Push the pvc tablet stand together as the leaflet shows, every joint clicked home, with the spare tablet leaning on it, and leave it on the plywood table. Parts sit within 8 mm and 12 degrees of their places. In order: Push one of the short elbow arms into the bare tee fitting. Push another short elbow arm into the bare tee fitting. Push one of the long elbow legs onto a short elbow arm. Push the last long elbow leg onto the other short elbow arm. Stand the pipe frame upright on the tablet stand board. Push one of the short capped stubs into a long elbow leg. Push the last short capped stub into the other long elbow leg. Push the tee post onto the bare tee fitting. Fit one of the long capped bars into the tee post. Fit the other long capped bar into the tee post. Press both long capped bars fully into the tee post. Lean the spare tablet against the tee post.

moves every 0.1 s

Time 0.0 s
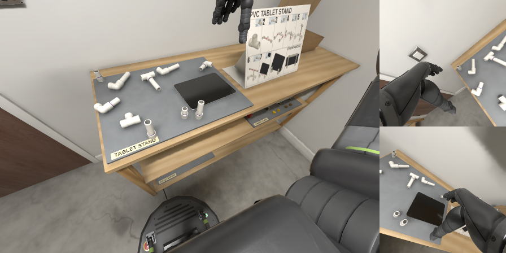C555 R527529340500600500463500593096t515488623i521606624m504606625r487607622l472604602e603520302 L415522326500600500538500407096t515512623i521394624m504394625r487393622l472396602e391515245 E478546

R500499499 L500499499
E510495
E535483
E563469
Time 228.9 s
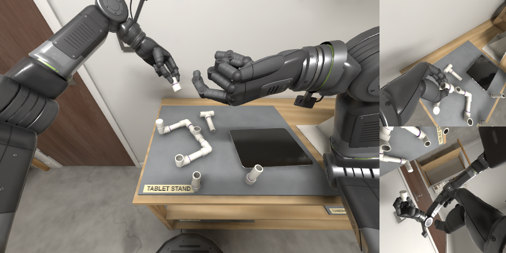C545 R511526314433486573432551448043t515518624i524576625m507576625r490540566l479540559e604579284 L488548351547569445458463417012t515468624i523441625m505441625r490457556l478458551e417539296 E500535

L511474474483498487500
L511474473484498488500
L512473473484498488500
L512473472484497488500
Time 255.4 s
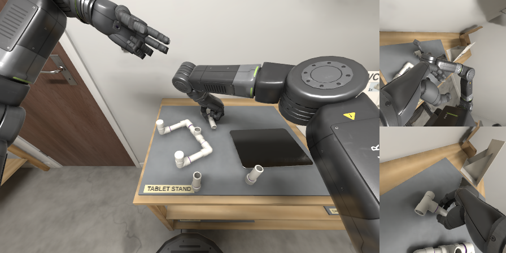C545 R524593352500600500599500514014t515533623i524563624m506562624r490540559l479539554e558532299 L483516327568514428445445438040t515481624i524426625m506426626r490460566l479461560e404542290 E500535

R501476499
R501481499t502526489i498486495m500488495r499501498l500501499
R501488499
R501494499
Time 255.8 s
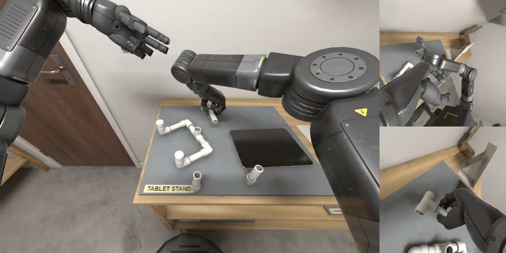C545 R524586353500600500599500514014t515534623i524563624m507563624r490541557l479540552e558529298 L482516327568514428445445438040t515481624i524426625m506426626r490460566l479461560e404542290 E500535

Rt502525490i498487496r500502499l500501499
hold
hold
R504495497501498500500t502523491m498488496e505493497 L503499499498499502500t500502500i500498500m500498500
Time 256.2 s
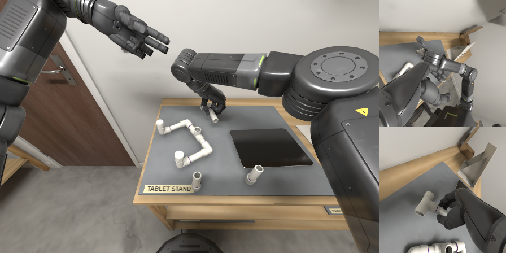C545 R524586353500600500599500514014t515533623i524563625m507563624r490543556l478541551e558529298 L482516327568514428445445438040t515481624i524426625m506426626r490460566l479461560e404542290 E500535

R509491494502496500500i498488496m499489496 L505500500497498503500
R518483489504492500500t503522491 L508501503494496506500
R525477485505488501500 L512502505491494508500
R530472482506485501500e544469478 L514502506489492511500
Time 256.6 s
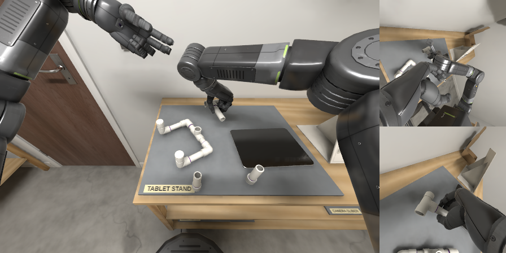C545 R528581350500600504598499522014t515533623i524563625m507563625r490543556l478541551e569522294 L485516328570513430451438439043t515482624i524424625m507424626r490460566l479461560e406539290 E500535

R532470480506483500500t502521492i498489496e545466471 L515503506488492512500
R532469479506483499500 L514503506488492512500
R529471479506483499500 L515506507488492512500
R520475480507483500500 L515515508487491512500
